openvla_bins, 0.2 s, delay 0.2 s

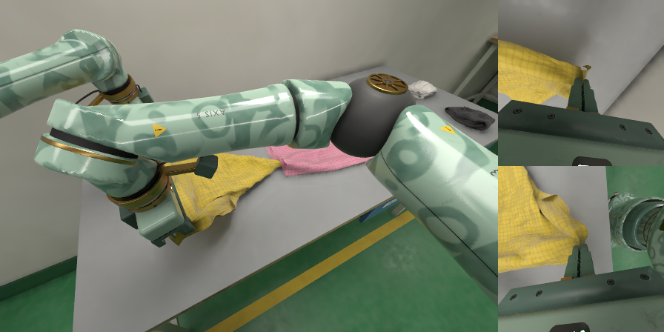R -112 105 359, 16 61 78, 49 64 -60, 2. L -253 -92 541, 12 49 86, -49 -73 48, 2. Base. Head 0 48. Camera 623, 0 -67 -74

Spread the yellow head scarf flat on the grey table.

141 112 116 131 132 124 0 140 112 115 136 132 125 0 128 128 128 128 128
